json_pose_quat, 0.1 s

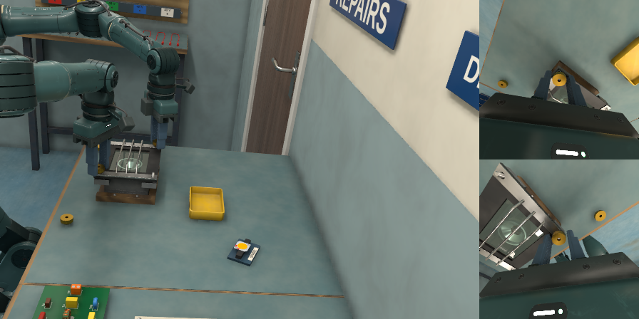R 393 -154 90, -1 -1 -100, -54 -84 1, 31. L 530 -12 90, -1 -1 -100, 33 -94 1, 31. Base. Camera 456 -1119 623, 23 86 -45, 97 -19 13
{"right": {"position": [0.393, -0.154, 0.090], "rotation": [0.003, 0.960, -0.281, -0.002], "gripper": 0.031}, "left": {"position": [0.530, -0.012, 0.090], "rotation": [0.006, 0.986, 0.167, -0.005], "gripper": 0.031}, "base": [0.000, 0.000, 0.000]}

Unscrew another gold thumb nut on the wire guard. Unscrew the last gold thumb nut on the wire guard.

{"right": {"position": [0.393, -0.155, 0.090], "rotation": [0.003, 0.928, -0.373, -0.004], "gripper": 0.018}, "left": {"rotation": [0.007, 0.998, 0.069, -0.003], "gripper": 0.019}}
